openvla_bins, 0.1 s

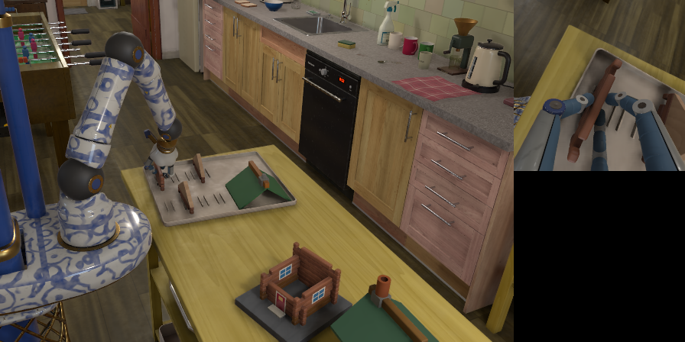R -332 -2 1781, -27 51 82, 93 -7 35, 20, tips 0 -18 147, 16 9 146, -15 9 147. Base. Camera 900, 4 -88 -47

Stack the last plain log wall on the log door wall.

128 127 128 128 128 128 5 128 130 127 126 127 127 130 127 127 128 128 128
